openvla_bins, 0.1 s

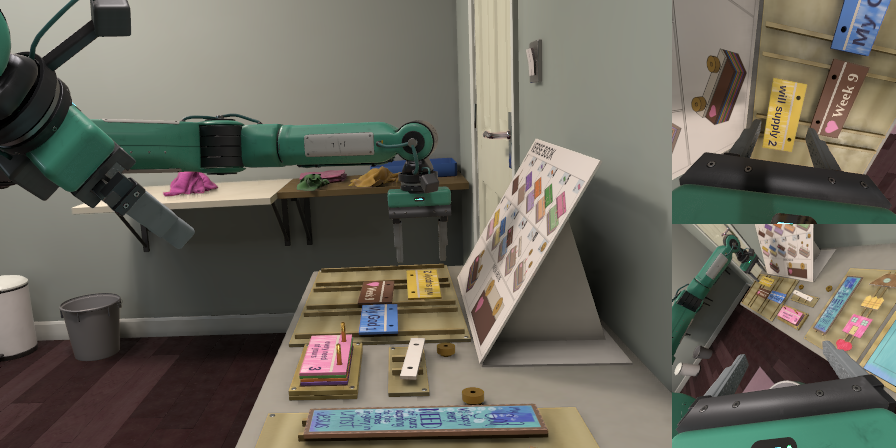R -169 -23 570, 38 44 82, 66 49 -57, 110. L 157 56 1213, 6 98 18, -99 5 9, 66. Camera 354, -6 -98 -18

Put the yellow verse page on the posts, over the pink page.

128 128 128 128 128 128 255 128 128 128 128 128 128 153
